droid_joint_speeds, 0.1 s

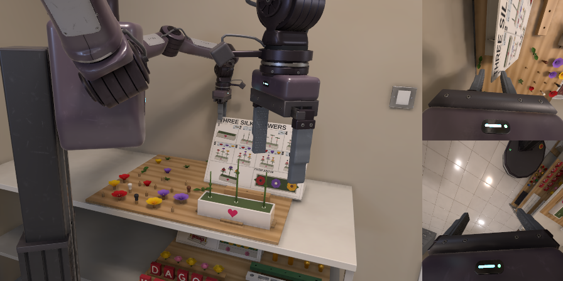R joints 27 137 -18 125 -76 43 111, 291 -438 458, 0 0 -100, 0 100 0, 110. L joints 108 50 -136 41 -76 32 -136, 530 584 280, 0 0 -100, -60 -80 0, 36. Torso joints 836. Base. Camera 75 -857 622, 26 92 -29, 96 -26 3

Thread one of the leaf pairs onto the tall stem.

[0.01, 0.00, 0.00, 0.00, 0.00, 0.00, 0.00, 0.00, 0.12, 0.06, -0.02, 0.06, -0.08, -0.04, -0.05, 0.68, 0.000, 0.000, 0.000, 0.00]
